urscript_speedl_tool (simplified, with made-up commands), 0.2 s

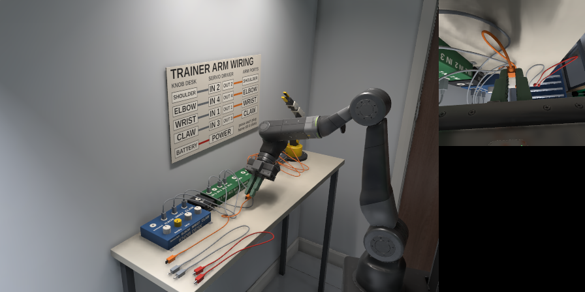R 108 582 1117, -46 71 -54, 76 0 -65, 11. Base. Camera 1463, 0 34 94, 100 1 0

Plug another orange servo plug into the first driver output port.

speedl(in_tool([0.170, 0.020, -0.172, 0.00, 0.00, 0.00]), a=5)
rq_move(255)
set_base([0.000, 0.000, 0.00])
